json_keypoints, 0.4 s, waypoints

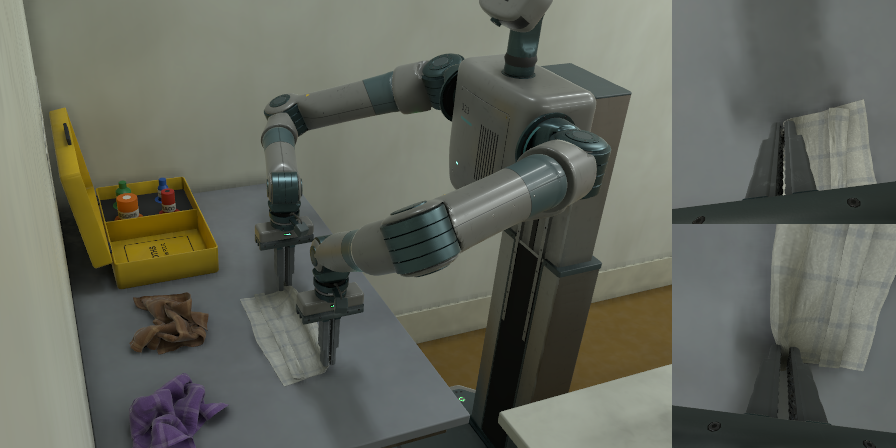R 501 -179 34, 0 0 -100, 100 -1 0, 9. L 502 109 33, 0 0 -100, 100 0 0, 4. Base. Camera 973 1223 1045, -34 -80 -49, -93 37 4
{"right": {"points": [501.6, -178.8, 154.2, 486.7, -178.8, 34.2, 516.0, -179.0, 34.2]}, "left": {"points": [501.7, 109.4, 153.4, 513.7, 109.3, 33.4, 489.9, 109.4, 33.4]}, "base": [0.0, 0.0, 0.000]}

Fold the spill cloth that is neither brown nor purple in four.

{"right": {"points": [534.5, -178.4, 233.3, 521.1, -178.6, 113.3, 547.8, -178.7, 113.3]}, "left": {"points": [535.0, 109.1, 232.2, 547.0, 109.2, 112.2, 523.2, 109.3, 112.2]}}
